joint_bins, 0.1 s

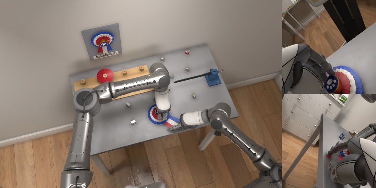R joints 36 62 -33 122 108 -64 -44, 502 -168 -9, -2 25 -97, -9 96 25, 0, tips 27 86 102, 31 119 131, 6 44 70, -10 40 63. L joints 87 25 -71 80 126 -91 -89, 560 -47 39, 0 0 -100, 94 33 0, 32, tips 14 -26 134, 26 -75 135, 6 -73 135, -11 -47 60. Torso joints 570. Base. Camera 55 -11 1328, 42 5 -91, 9 -100 -1

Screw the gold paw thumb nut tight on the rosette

128 128 128 128 128 128 128 0 128 128 128 128 128 128 128 128 128 128 128 128 127 129 128 130 128 131 133 85 128 130 128 128 126 128 128 126 128 128 128 128 128 128 128 128
